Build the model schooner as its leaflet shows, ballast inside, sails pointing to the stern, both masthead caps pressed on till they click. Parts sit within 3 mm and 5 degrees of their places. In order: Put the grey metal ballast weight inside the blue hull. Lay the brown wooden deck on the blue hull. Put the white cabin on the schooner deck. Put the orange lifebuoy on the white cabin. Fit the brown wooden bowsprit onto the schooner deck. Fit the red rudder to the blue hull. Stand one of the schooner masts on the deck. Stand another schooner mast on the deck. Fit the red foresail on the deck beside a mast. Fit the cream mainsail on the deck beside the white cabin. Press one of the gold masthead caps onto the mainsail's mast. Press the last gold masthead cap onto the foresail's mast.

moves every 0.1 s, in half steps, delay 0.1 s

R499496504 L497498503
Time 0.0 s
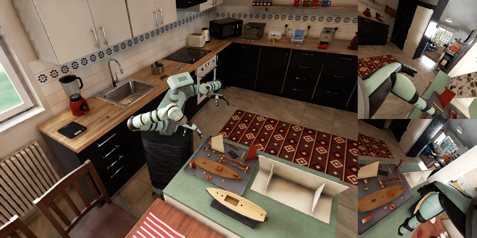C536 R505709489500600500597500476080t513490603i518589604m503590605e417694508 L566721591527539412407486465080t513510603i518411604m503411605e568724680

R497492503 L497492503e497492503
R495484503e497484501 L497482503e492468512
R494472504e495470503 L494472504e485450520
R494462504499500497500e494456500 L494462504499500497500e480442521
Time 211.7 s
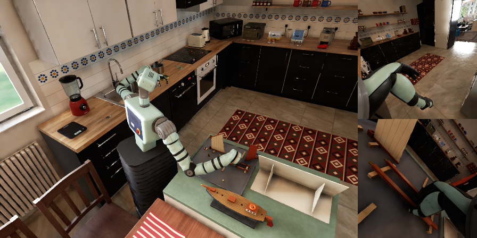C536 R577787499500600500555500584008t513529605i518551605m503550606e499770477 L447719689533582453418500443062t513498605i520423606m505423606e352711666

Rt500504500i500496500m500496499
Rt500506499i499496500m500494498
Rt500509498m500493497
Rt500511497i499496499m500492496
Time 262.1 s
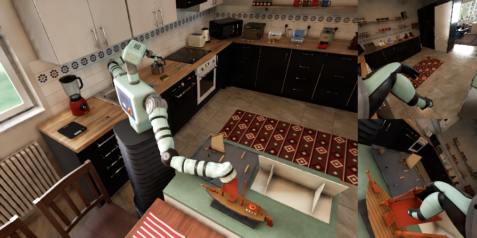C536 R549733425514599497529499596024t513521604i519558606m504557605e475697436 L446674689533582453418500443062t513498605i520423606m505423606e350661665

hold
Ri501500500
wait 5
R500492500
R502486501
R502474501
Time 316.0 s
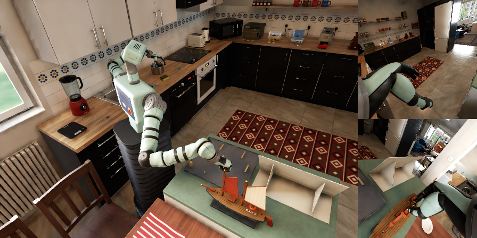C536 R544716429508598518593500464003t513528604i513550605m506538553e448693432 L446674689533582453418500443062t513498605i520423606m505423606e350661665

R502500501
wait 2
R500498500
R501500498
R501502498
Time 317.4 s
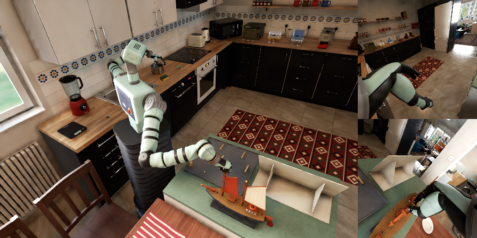C536 R544719428508598518593500464003t514528604i513550605m506538553e448695433 L446674689533582453418500443062t513498605i520423606m505423606e350661665

R500500500
R500504500
R500508500
R500506500
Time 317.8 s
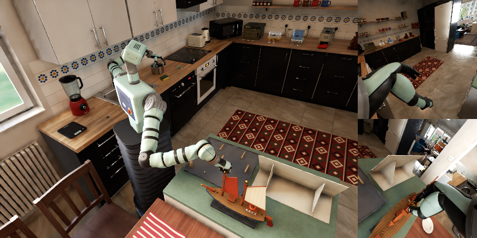C536 R544720428508598518593500464003t514528604i513550605m506538553e447696433 L446674689533582453418500443062t513498605i520423606m505423606e350661665

R502502501
R502502501
hold
hold
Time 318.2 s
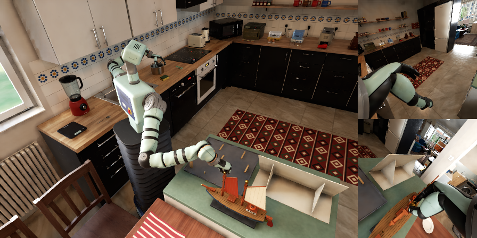C536 R543720428508598518593499464004t514527604i513551605m506538553e447696433 L446674689533582453418500443062t513498605i520423606m505423606e350661665

Rt500508498i501491497
Rt500503499i500497499
Rt500499500i500501500
Rt500499500i500501500
Rt500498500i500502500
Rt500498500i500502500
Rt500494500i500507500m500500501
Rt500489500i500512500m500500502
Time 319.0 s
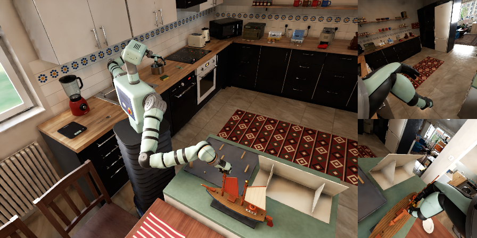C536 R544721428508598518593500464007t514525604i513553605m506538553e447696433 L446674689533582453418500443062t513498605i520423606m505423606e350661665

Rt499484501i499516500m500498506
Rt499486501i500513500m500498506
Rm500500506
Rt500496500
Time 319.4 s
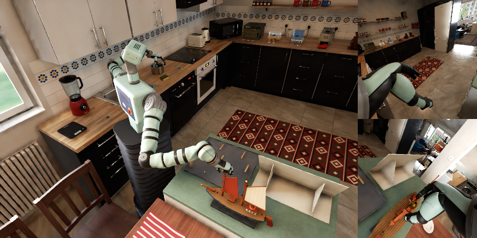C536 R543720428508598518593499464032t513508605i513570605m506536560e447696433 L446674689533582453418500443062t513498605i520423606m505423606e350661665

Rm500501502
hold
Rm500500501
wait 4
R499496496
R497494490
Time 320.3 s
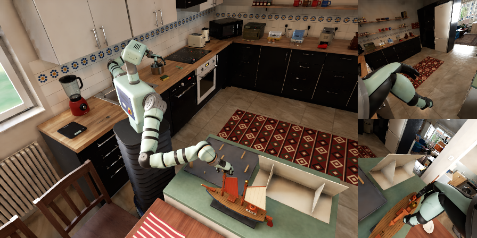C536 R543720428508598518593499464034t513507605i513571605m506537562e447696433 L446674689533582453418500443062t513498605i520423606m505423606e350661665

R492490480
R489488471
R481498464504498499500
R472514465511498498500e482516511
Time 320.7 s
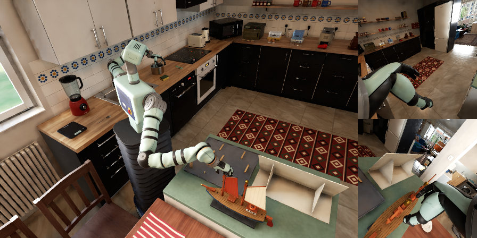C536 R541719423508598519593500464034t513507605i513571605m506537562e445695433 L446674689533582453418500443062t513498605i520423606m505423606e350661665

R465540478521496494500
R464564494526494492500
R464580507530494491500
R464588513531492489500
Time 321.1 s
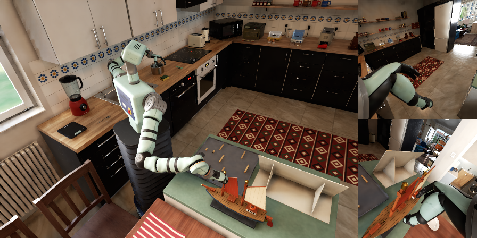C536 R534730420511593535595501468034t513507605i513571605m506537562e440704439 L446674689533582453418500443062t513498605i520423606m505423606e350661665

R467586516530492491500e493554544
R471580518528494493500
R477570518523496493500
R484560516518496496500
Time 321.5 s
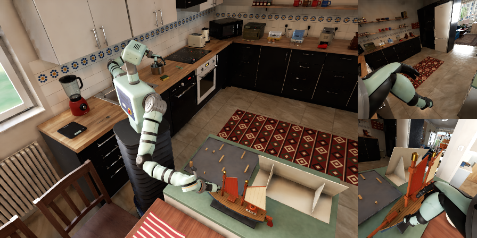C536 R526748424515582556596500473034t513507605i513571605m506537562e439714448 L446674689533582453418500443062t513498605i520423606m505423606e350661665

R492546518511496498500
R498532518504498499500
R501520515502500501500
R503512510
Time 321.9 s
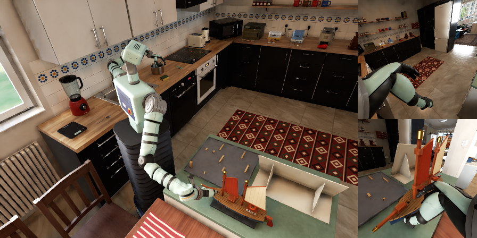C536 R525758428516577562597500475034t513507605i513571605m506537562e440718452 L446674689533582453418500443062t513498605i520423606m505423606e350661665

R503504505
hold
hold
R503502503
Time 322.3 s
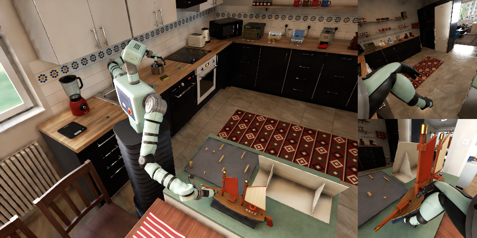C536 R525759429516577562597501475034t513507605i513571605m506537562e440718452 L446674689533582453418500443062t513498605i520423606m505423606e350661665

R505508510
R507516517
R508522520498500499500
R508522520
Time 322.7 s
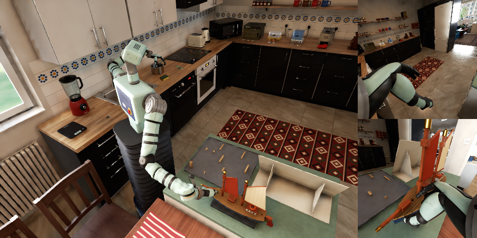C536 R526763432516577562597500475034t513507605i513571605m506537562e441720454 L446674689533582453418500443062t513498605i520423606m505423606e350661665

R506520519
R504514514
R502506507
R501502504
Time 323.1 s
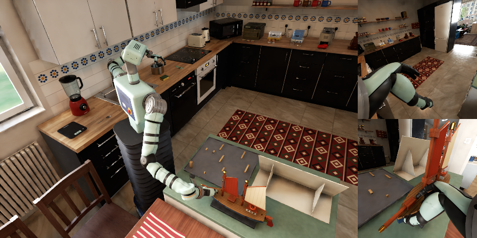C536 R527766435516577562597500475034t513507605i513571605m506537562e441722456 L446674689533582453418500443062t513498605i520423606m505423606e350661665

R497500503
R495498503
R497498503
R496498505
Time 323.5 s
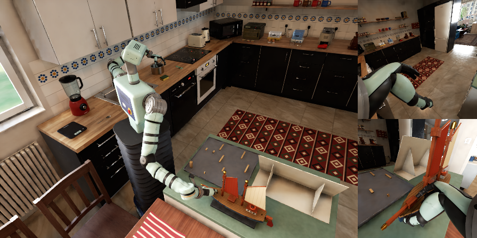C536 R526766435516577562597500475035t513507605i513572605m506537562e440722457 L446674689533582453418500443062t513498605i520423606m505423606e350661665

R496498505
R497498503i500499500
R495498503i500498500
R497498503i500497500
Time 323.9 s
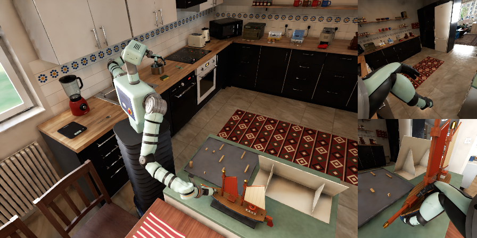C536 R525766436516577562597500475036t513507605i513575605m506537562e439722458 L446674689533582453418500443062t513498605i520423606m505423606e350661665

hold
Ri500494500
hold
Ri501493500
R505498497
R510496495i501492501
R507492492
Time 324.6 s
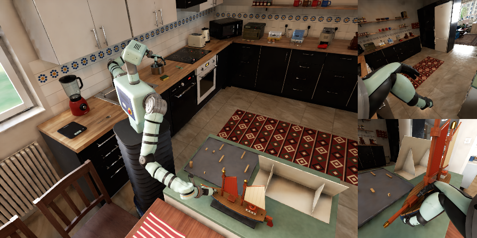C536 R525766436516577562597500475036t513507605i513573605m506537562e440722458 L446674689533582453418500443062t513498605i520423606m505423606e350661665

R501488490
R497480484i500498500
R494470479501500498500i500501500e500490487
R491458471i500504500e495484484
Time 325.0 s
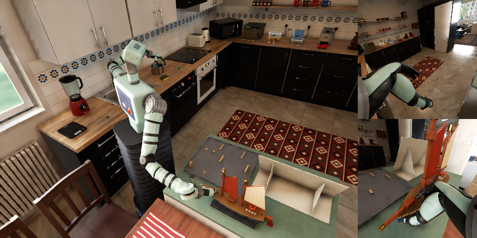C536 R526763433516577562597500475032t513507605i513567606m506537562e440720455 L446674689533582453418500443062t513498605i520423606m505423606e350661665

R484450467e487476475
R472438463e476468471
R462428462e468462470
R457426464e465458471
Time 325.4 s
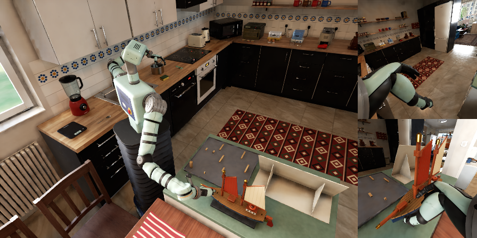C536 R522753426517577562597500475034t513507605i513571606m506537562e437716451 L446674689533582453418500443062t513498605i520423606m505423606e350661665

R457428466e467458474
R462434470e472462478
R468444476e477466482
R477456482e482472485
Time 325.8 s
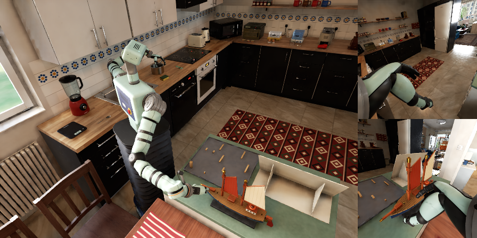C536 R511737418517577562597499475034t513507605i513571606m506537562e428705444 L446674689533582453418500443062t513498605i520423606m505423606e350661665

R482464485e487476489
R489476490e492484493
R494484494e497490495
hold
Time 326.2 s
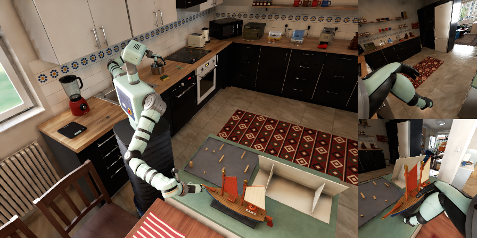C536 R507730415517577562597499475034t513507605i513571606m506537562e426701443 L446674689533582453418500443062t513498605i520423606m505423606e350661665

hold
hold
hold
hold
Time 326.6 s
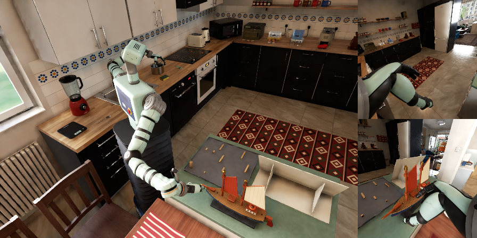C536 R507730415517577562597499475034t513507605i513571606m506537562e426701443 L446674689533582453418500443062t513498605i520423606m505423606e350661665

hold
hold
hold
hold
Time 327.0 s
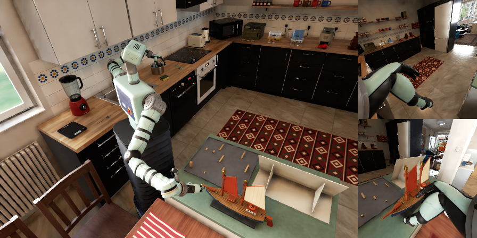C536 R507730415517577562597499475034t513507605i513571606m506537562e426701443 L446674689533582453418500443062t513498605i520423606m505423606e350661665

hold
hold
hold
hold
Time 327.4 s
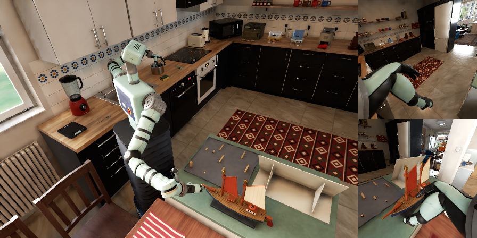C536 R507730415517577562597499475034t513507605i513571606m506537562e426701443 L446674689533582453418500443062t513498605i520423606m505423606e350661665

done
